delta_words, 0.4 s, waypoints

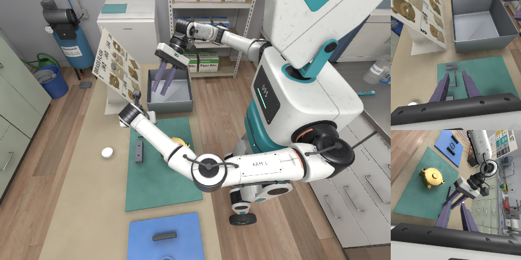R -129 487 562, -39 67 -63, -76 -62 -19, 30. L -207 643 514, -9 83 55, 99 -1 17, 40. Base. Camera 1615, 3 80 60, 100 -4 0

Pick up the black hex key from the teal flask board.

R right 2 up 10 away 11 tipaway 4 ccw 22 tipleft 12 L left 7 down 47 away 6 tipnear 1 B500500500
